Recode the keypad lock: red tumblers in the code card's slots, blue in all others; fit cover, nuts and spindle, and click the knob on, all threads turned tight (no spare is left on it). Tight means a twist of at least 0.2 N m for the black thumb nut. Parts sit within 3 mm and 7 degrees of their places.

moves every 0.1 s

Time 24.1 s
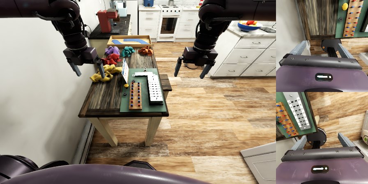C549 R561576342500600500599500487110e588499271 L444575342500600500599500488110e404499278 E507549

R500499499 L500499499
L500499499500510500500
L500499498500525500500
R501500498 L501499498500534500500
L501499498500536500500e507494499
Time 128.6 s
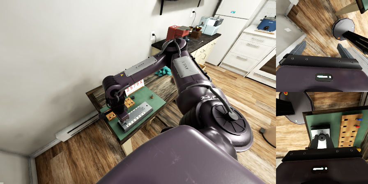C548 R476643319500600500435500576025e538546346 L380575262500600500599500489110e403498190 E458548

R504505493
R501504498
hold
R501499499
hold
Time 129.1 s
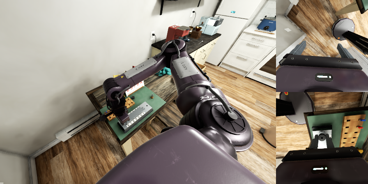C548 R476644317501600500435500576025e538547346 L380575262500600500599500489110e403498189 E458548

R501499499
R500501500
R500503500
R501505500
R501507499501500501500
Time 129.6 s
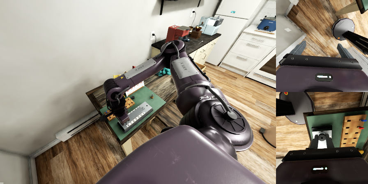C548 R476646318500600500435500576025e537548346 L380575262500600500599500489110e403498189 E458548

R501507499
R501506499
hold
R501501499
hold
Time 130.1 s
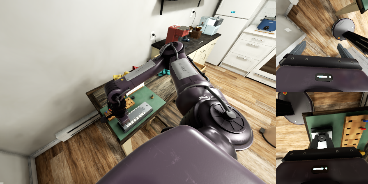C548 R476649318500600501435499576025e537550346 L380575262500600500599500489110e403498189 E458548

hold
R500499499500499500515
hold
R500499499500500500500
hold
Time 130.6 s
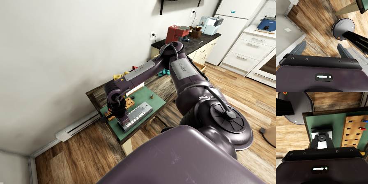C548 R476649318500600500435500576030e537550346 L380575262500600500599500489110e403498189 E458548

hold
R501500500
R502498500499500502500
R502494500498500505500
R501490499497499509500
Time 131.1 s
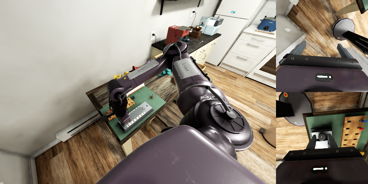C548 R476647318495600498434498575040e541549346 L380575262500600500599500489110e403498189 E458548

R501490498495498513500
R502492497493498516500
R501495495492498518500
R500498494492498518500
R500500494493498518500
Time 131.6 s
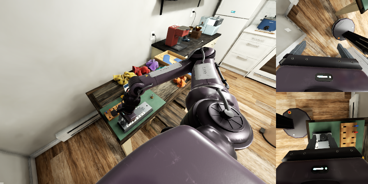C548 R475644316465592485434487574040e565553341 L380575262500600500599500489110e403498189 E458548

R500502494493498518500
R500503495492498518500
R504503498494499514500
R511503500497499507500
R513502498
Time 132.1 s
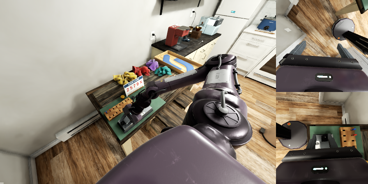C548 R478646315445580475436479574040e582555332 L380575262500600500599500489110e403498190 E458548

R511502491500500500500
R505502486
R498502484
R491502488
R486502496e480500514
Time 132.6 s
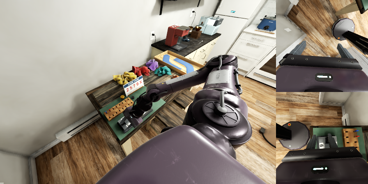C548 R477646310445580476436478574039e583556332 L379575262500600500599500489110e402498190 E458548

R488502505
R494502512
R503502513
R511502509
R515502501
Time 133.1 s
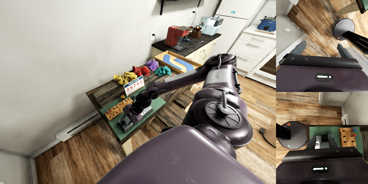C548 R478646315444579475436478574040e583555332 L380575262500600500599500489110e403498190 E458548

R513502491
R507502486
R498502484
R491502488
R486502496
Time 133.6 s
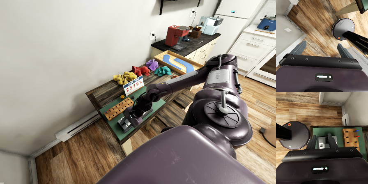C548 R477646310445580476436478574039e582555332 L379575262500600500599500489110e402498190 E458548

R488502505
R494502512500500499500
R503502512
R511502508
R515502501
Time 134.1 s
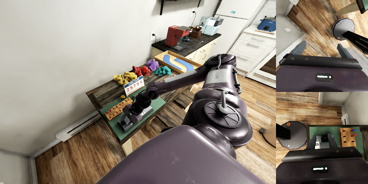C548 R478646315445580476436478574040e583555332 L380575262500600500599500489110e403498190 E458548

R514502492
R507502486
R498502484
R491502488
R486502496
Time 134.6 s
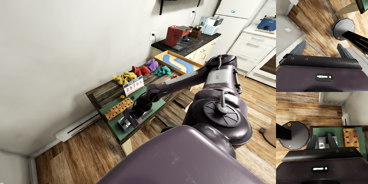C548 R477646310445580476436478574039e582556332 L379575262500600500599500489110e402498190 E458548

R488502505
R495502512
R503502513
R511502509
R515502501
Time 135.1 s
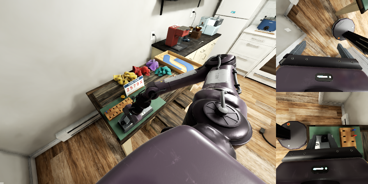C548 R478646315445580476436478574040e583556332 L380575262500600500599500489110e403498190 E458548

R514502491
R507502486
R498502484
R493502487
R494502491
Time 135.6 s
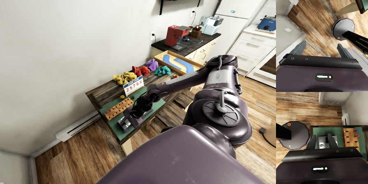C548 R477646310445580476436478574040e583556332 L379575262500600500599500489110e402498190 E458548

hold
hold
hold
R494502500e490499508
R490502504e484498511
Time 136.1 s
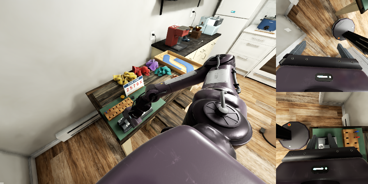C548 R476646311445580476436478574039e581556333 L379575262500600500599500489110e402498190 E458548

R493502510
R499502514
R508502511
R514502505
R514502495
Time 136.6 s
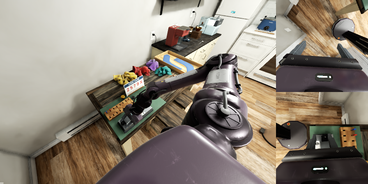C548 R478646315444580476436478574040e583555332 L380575262500600500599500489110e403498190 E458548

R511502488
R502502484
R493502486
R488502492
R486502501
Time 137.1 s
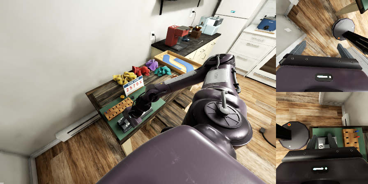C548 R476646311445580476436478574039e581555333 L379575262500600500599500489110e402498190 E458548

R492502509
R499502513
R508502511
R514502505
R514502495
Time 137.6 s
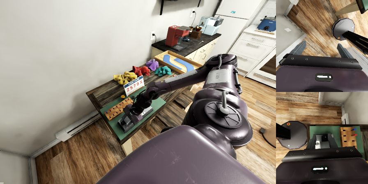C548 R478646315444580476436478574040e583555332 L380575262500600500599500489110e403498190 E458548

R511502488
R502502485
R494502486
R488502492
R486502501
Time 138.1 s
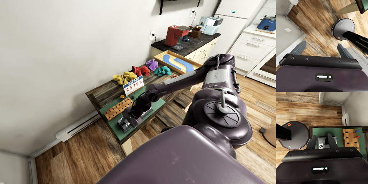C548 R476646311445580476436478574039e581556333 L379575262500600500599500489110e402498190 E458548

R492502509
R499502513
R508502510
R514502505
R515502496
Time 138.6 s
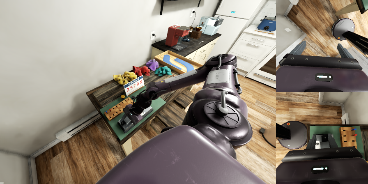C548 R478646315445580476436478574040e583555332 L380575262500600500599500489110e403498190 E458548

R511502488
R502502484
R494502486
R488502493
R486502501e483500512
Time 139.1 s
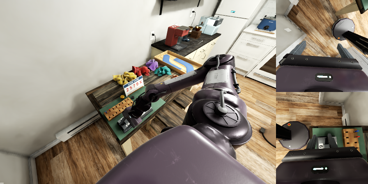C548 R476647311445580476436478574039e581556333 L379575262500600500599500489110e402498190 E458548

R491502509e489498508
R499502513e496497503
R508502510e505498497
R514502505
R515502495
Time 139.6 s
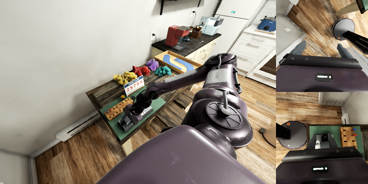C548 R478646315445580476436478574040e583555332 L380575262500600500599500489110e403498190 E458548

R511502488
R502502484
R494502485
R488502491
R485502498
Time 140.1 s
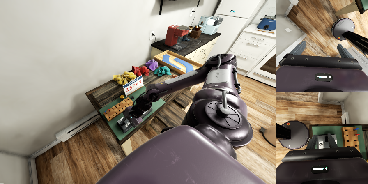C548 R477647312445581477437478574038e581555332 L379575262500600500599500489110e401498190 E458548

R486502504
R489502510
R495503511
R504504505
R512502495
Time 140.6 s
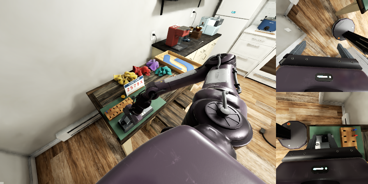C548 R478647315445580476436478574040e583555333 L379576262501600500599499489110e404498191 E458548

R513502490
R512502489
hold
hold
hold
